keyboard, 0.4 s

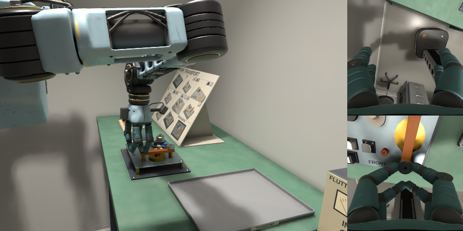R -101 298 738, -4 100 -3, 48 -1 -88, 19, tips 19 -17 131, 19 18 131, -19 7 127, -19 -5 127. L -405 100 1032, 0 100 0, 58 0 -81, 112, tips 19 66 131, 19 -66 131, -19 -66 131, -19 66 131. Base. Camera 373, 0 26 97, 100 -2 0

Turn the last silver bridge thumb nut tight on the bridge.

R> d3 r1 w15 e49 x15
